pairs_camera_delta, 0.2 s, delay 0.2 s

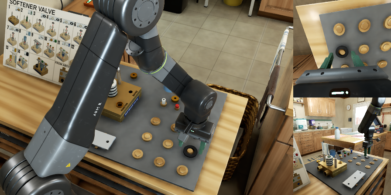R 145 159 970, 0 71 71, -90 -31 32, 58. Base. Camera 1677, -1 -71 -71

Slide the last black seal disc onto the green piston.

position x=-1 y=+4 z=+3 rotation rx=+0.0 ry=+0.1 rz=-0.1
